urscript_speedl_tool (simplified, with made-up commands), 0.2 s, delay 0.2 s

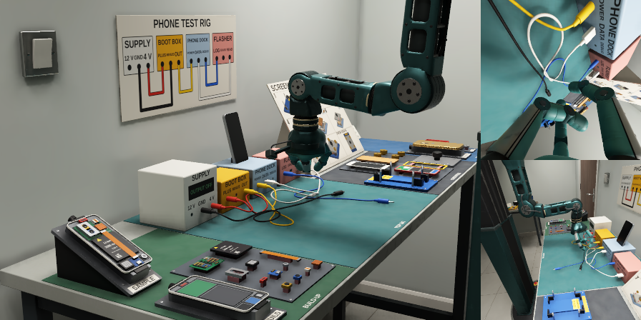R 167 374 1555, 12 76 64, 15 -65 74, 34, tips 0 30 107, 20 12 153, -20 11 153. Base. Camera 454, 0 22 98, 100 1 0

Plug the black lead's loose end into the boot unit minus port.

speedl(in_tool([-0.081, 0.059, 0.100, -0.04, -0.77, 0.85]), a=5)
rq_move(196)
set_thumb([0.000, 0.000, 0.000])
set_index([0.000, 0.000, 0.000])
set_middle([0.000, 0.000, 0.000])
set_base([0.000, 0.000, 0.00])
